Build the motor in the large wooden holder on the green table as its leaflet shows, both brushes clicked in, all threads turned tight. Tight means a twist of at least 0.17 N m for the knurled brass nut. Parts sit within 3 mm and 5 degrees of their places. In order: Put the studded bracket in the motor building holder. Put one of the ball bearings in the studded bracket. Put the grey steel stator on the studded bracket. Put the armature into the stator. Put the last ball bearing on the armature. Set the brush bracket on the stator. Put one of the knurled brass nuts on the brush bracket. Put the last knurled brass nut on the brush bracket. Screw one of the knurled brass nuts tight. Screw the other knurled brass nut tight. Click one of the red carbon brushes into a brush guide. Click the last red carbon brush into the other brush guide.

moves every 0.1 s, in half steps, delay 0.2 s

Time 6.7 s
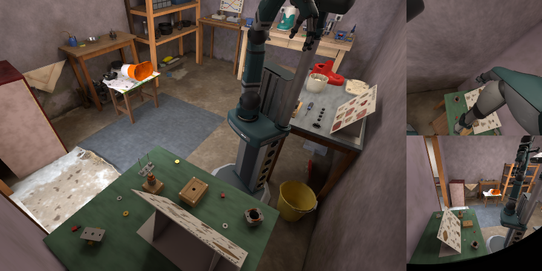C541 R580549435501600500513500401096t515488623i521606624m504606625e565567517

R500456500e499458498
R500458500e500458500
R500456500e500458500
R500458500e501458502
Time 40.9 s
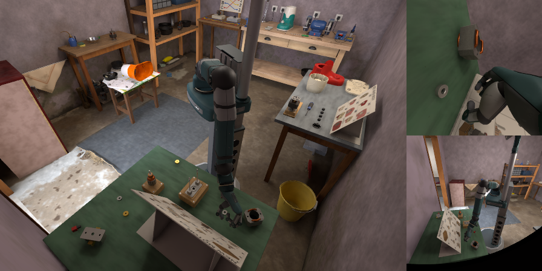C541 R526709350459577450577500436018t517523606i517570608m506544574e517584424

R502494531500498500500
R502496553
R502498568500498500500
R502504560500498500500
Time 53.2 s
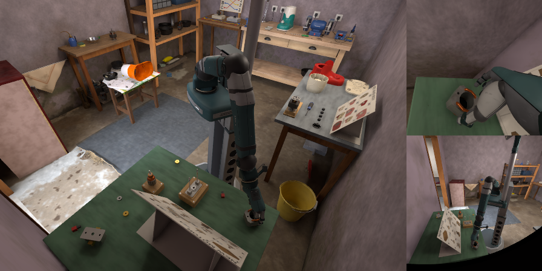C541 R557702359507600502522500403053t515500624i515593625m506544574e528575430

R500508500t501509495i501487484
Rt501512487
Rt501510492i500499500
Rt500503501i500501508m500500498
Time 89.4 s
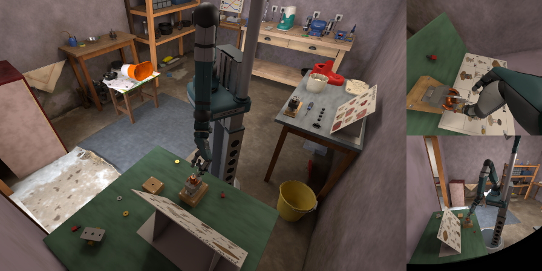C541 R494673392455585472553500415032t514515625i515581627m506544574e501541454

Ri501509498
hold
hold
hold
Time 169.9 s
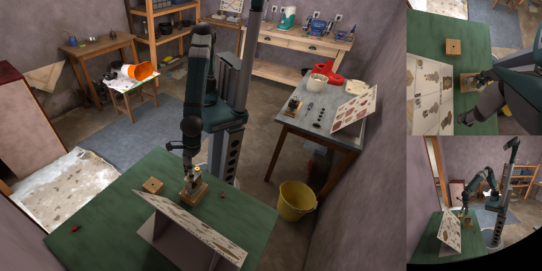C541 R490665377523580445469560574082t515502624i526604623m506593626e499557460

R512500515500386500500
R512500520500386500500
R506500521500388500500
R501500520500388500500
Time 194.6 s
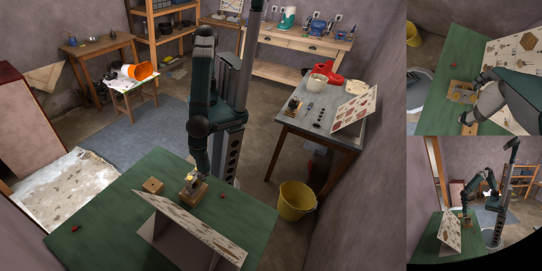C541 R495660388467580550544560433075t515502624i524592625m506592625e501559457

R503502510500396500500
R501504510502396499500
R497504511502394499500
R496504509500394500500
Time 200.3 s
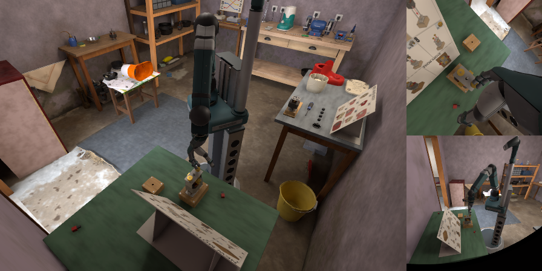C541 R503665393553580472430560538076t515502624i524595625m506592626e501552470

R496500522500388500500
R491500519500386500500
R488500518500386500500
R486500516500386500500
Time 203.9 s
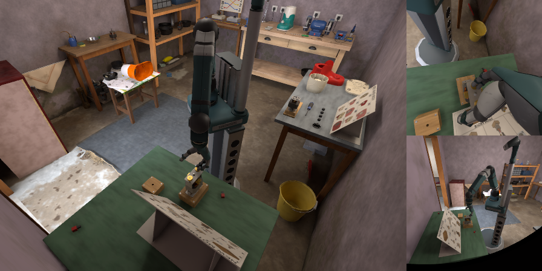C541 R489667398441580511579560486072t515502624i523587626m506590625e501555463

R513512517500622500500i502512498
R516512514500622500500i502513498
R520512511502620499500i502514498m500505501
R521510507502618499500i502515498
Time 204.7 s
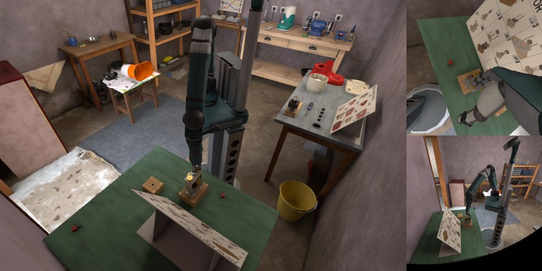C541 R497667404513581558483559421073t515502624i523589626m506591625e500553467

R514512484504614499500i503517497
R512512482502614499500m501506500
R507512479502614499500i503517497
R502512479502614499500
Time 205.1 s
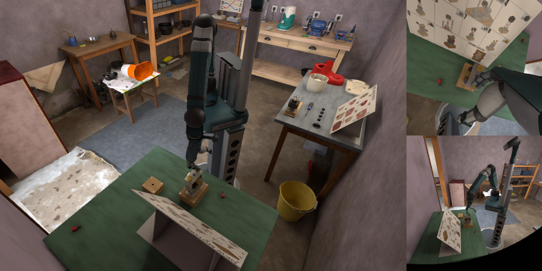C541 R502667400552580529431560460074t515502624i523590625m506591625e500552469

R498514478502614499500i503517497
R494514479502614499500i503517496
R490514480502614499500i503518496
R487514483502614499500
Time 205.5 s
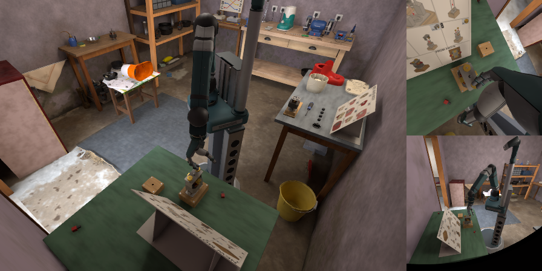C541 R503667394557580482424560523074t515502624i524590626m507592625e501552469

R482514486500614500500
R481512491500606500500m500504501
R486500495500568500500i502518497
R494488500500522500500
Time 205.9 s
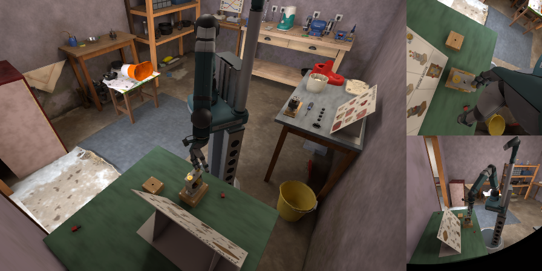C541 R499667389526580446465560572075t515502624i524591625m507593625e502553468

R505488505498460501500m499502500
R515494508498414501500i501508498m499497500
R517498510498392501500i499490502m500496499
R516500512500388500500i498485503
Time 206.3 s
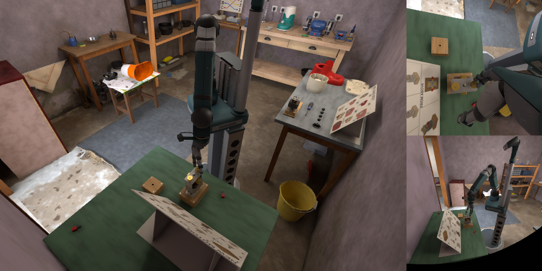C541 R498665389522580444471560575085t515502624i526608622m506596626e502552469

R513500517500386500500i498486502
R510500520500386500500i499493501m500499500
R504500522500388500500
R501500520500388500500
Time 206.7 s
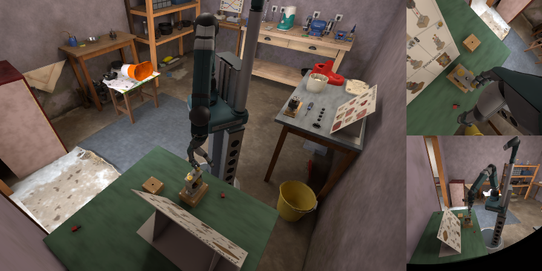C541 R503665393556580477426560530076t515502624i524593625m507592625e501552470

R497500519500388500500
R493500521500388500500
R486500518500388500500
R484500517500386500500
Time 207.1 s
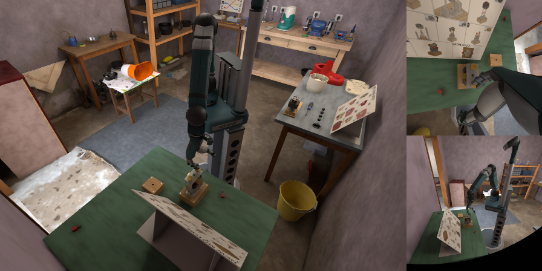C541 R503665400555580525427560467075t515502624i524592625m507592625e500552470

R483500513500384500500
R482500509500384500500
R478500504500384500500
R477500500500382500500
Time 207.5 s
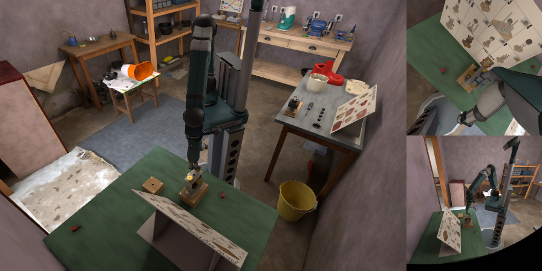C541 R498665404519580557475560424075t515502624i524592625m507592625e500553468

R478500494500382500500
R481500491500382500500
R484500486500380500500
R485500483500380500500
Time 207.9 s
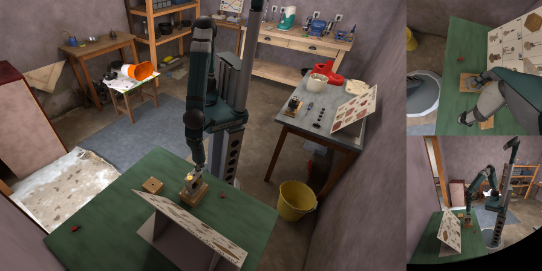C541 R492665404475580555533560427075t515502624i524592625m507592625e500554466

R490500480500380500500
R494500479500380500500
R501500479500380500500
R504500478500382500500
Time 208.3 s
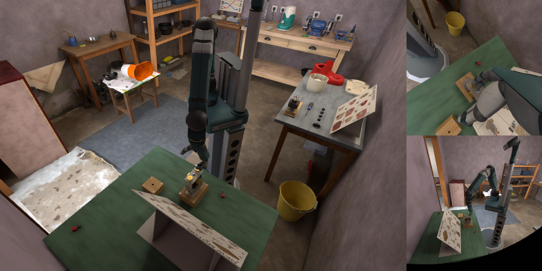C541 R488665398441580510579560487075t515502624i524592625m507592625e501554465

R509500481500382500500
R512500482500382500500
R515504488500382500500
R518506489500390500500
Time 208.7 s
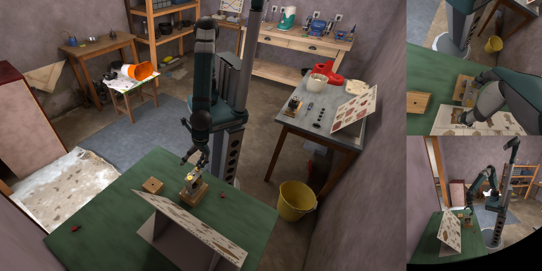C541 R489665392450580466566560545075t515502624i524592625m507592625e502554466

R513504494500430500500
R506502498
R500500500500496500500
hold
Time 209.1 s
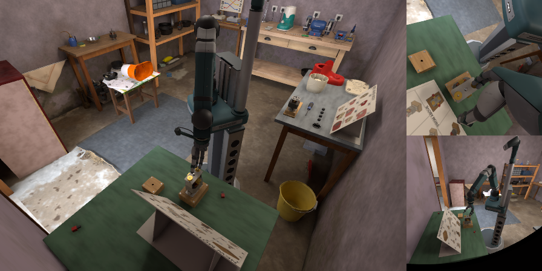C541 R494666389485580442520560577075t515502624i524592625m507592625e502553467

hold
R500512500
R501520502500508500500
R493516504500546500500
R485512504500590500500
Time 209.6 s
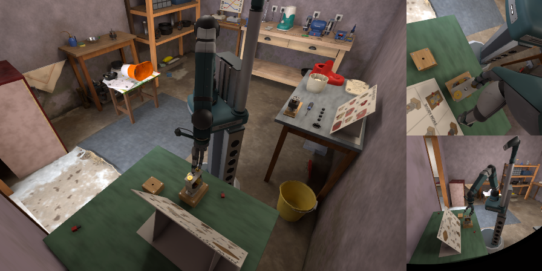C541 R494667389486580441519560578075t515502624i524592625m507592625e502553466

R481510507498614501500i500506499
R483510513498620501500m500503501
R486510516498620501500i501508499
R489510520498622501500i501509500m500504501
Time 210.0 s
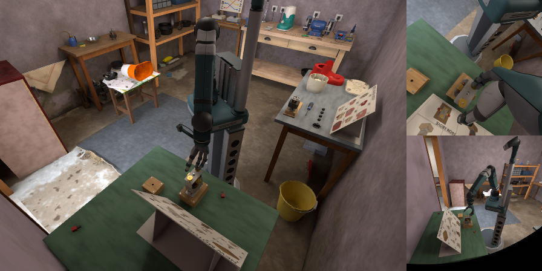C541 R491668391458580457555560558072t515502624i523587626m507590625e502554464

R493510521498622501500
R498510521500622500500i501510499m500505501
R504512522500622500500i501511499
R508512521500622500500i501512499
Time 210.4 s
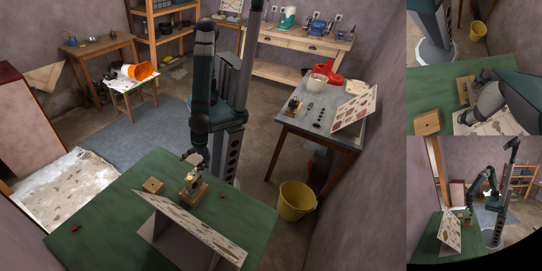C541 R489667397440580504580560495072t515502624i523587626m507590625e501555463

R511512518500622500500m499505501
R514512515502620499500i501514498m500506501
R517512510502620499500
R521512507502620499500i502515497
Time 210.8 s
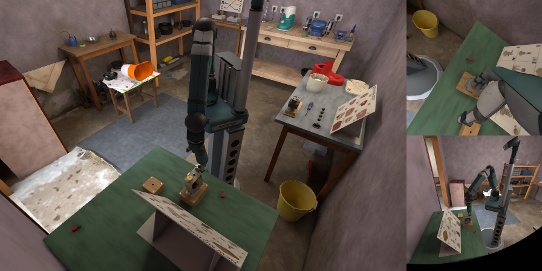C541 R491667402464580547548560435072t515502624i523588626m506591625e500555464

R521512502502620499500i502516497
R520512497504618499500m500506500
R518512491504616499500i502516497m500507500
R517512487504616499500i502516497
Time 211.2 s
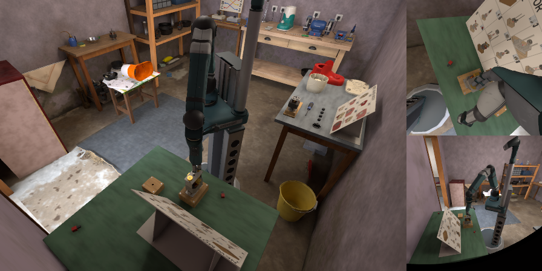C541 R497667404513581557483559421073t515502624i523589625m506591625e500553467

R515512486504616499500i502517497
R512512482504616499500i502517497
R507512479504614499500i502517497
R502514479502612499500
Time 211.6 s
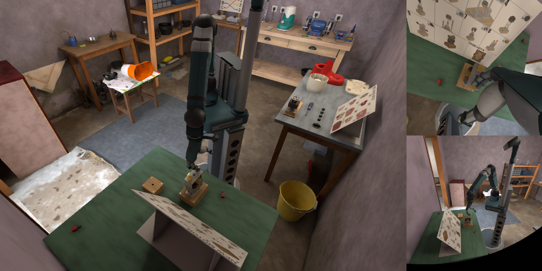C541 R503667400555580523427560467074t515502624i523590625m506592625e500552469

R499514480502612499500
R495514481502614499500i503517497
R489514482502614499500
R486514485502614499500i503517497
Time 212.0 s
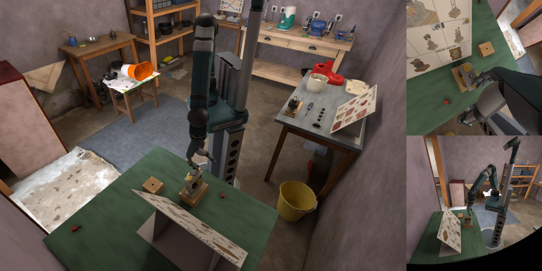C541 R503667394556580476426560530075t515502624i523591625m506593625e501552469

R482514488500616500500i503518497
R481512491500608500500m499504501
R488500495500570500500
R496490501500520500500
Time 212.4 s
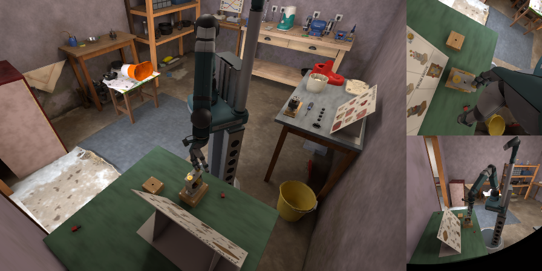C541 R498667389521580443472560575075t515502624i524591626m507593625e502553467

R506490507500460500500m500501500
R513494511500414500500i501511496m500497499
R517498510498392501500i498493501m500496499
R516500512500388500500i498486503
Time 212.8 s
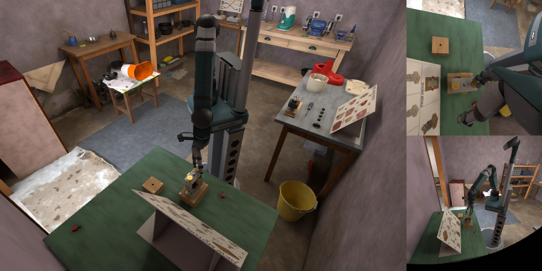C541 R498665389517580443478560577084t515502624i526606623m506597626e502553469

R513500517500388500500i498486503
R510500520500388500500
R506500521500388500500
R501500520500388500500
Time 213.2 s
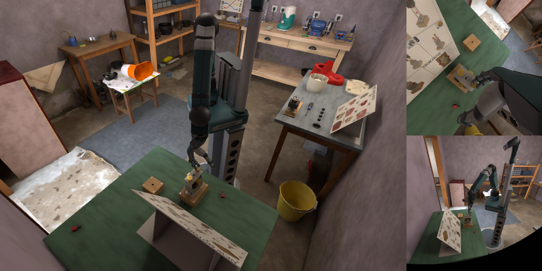C541 R503665393553580472430560538077t515502624i524595625m506593625e501552470

R495500520500386500500
R491500521500386500500
R488500518500388500500
R486500516500386500500
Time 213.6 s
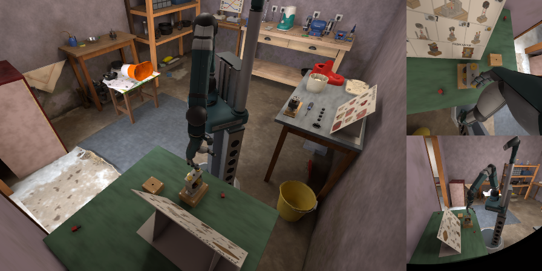C541 R503665400555580525427560467076t515502624i524592626m506593625e500552469

R483500513500386500500
R479500508500384500500
R478500504500382500500
R477500500500384500500
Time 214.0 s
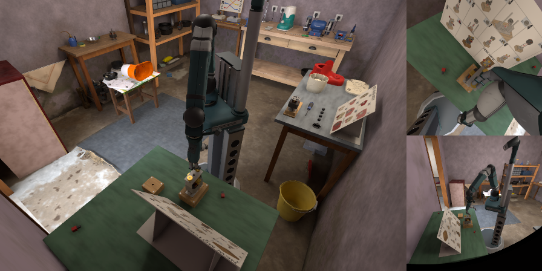C541 R498665404519580557475560424076t515502624i524592626m506593625e500553467

R480500495500382500500
R481500491500382500500
R484500486500382500500
R485500483500380500500
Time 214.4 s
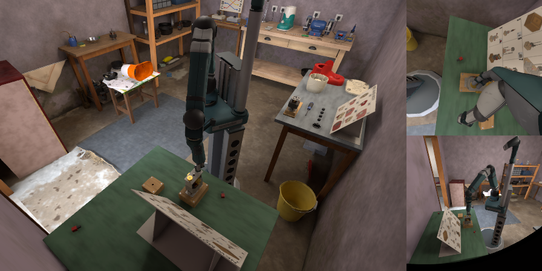C541 R492665403469580552541560431076t515502624i524592626m506593625e500554466

R488500480500380500500
R494500479500380500500
R500500477500380500500
R504500478500380500500
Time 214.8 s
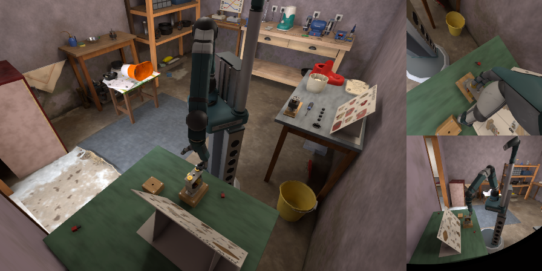C541 R488665399442580516577560478076t515502624i524592626m506593625e501554465

R509500481500382500500
R512500482500382500500
R517504487500382500500
R518506489500390500500
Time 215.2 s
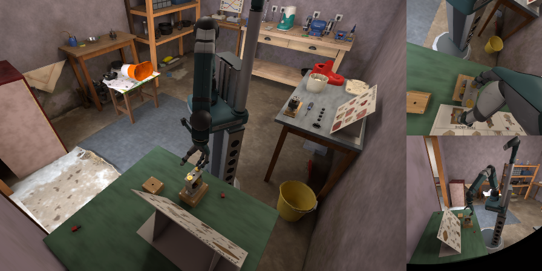C541 R489665392450580466566560545076t515502624i524592626m506593625e502554466

R513504494500430500500
R504502499500474500500
hold
hold
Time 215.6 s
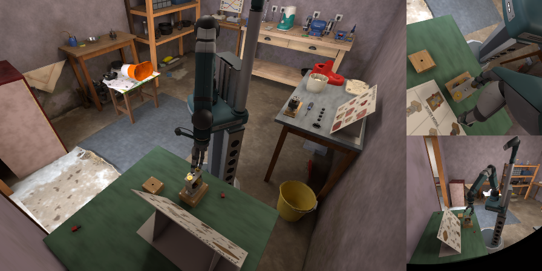C541 R494666389486580441519560578076t515502624i524592626m506593625e502553467

R500510500500500500500
R498520501500508500500
R493516504500546500500
R485512504498590501500m501500500
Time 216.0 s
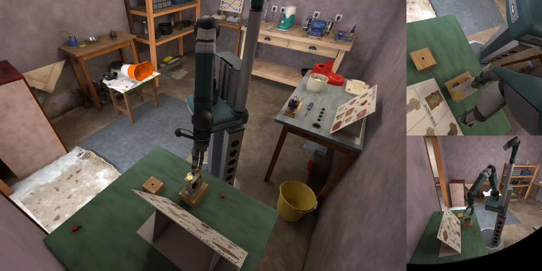C541 R494667389486580442519560578075t515502624i524591626m506593625e502553466

R481512507498614501500i500505500
R482510511498620501500i500506499
R485510514498622501500i500508499m500502501
R488510518498622501500
